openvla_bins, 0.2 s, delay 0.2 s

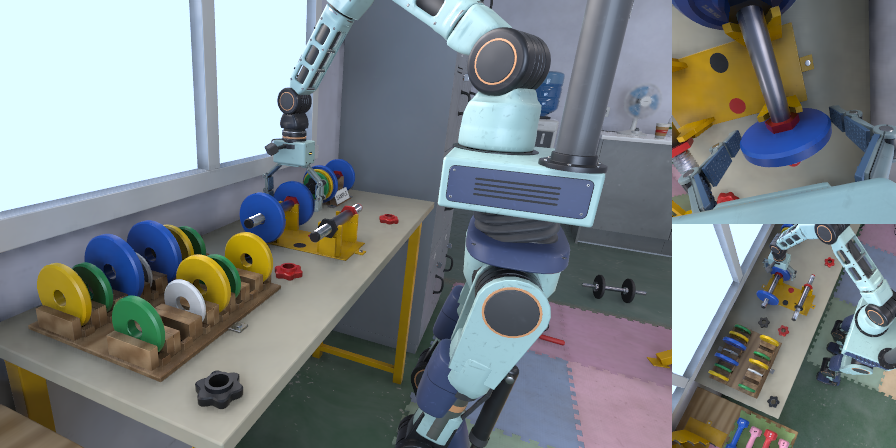R -117 -47 1155, -4 95 32, -92 -17 37, 138. Base. Camera 377, 5 -95 -31

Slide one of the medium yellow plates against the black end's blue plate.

129 113 125 128 128 128 254 128 128 128
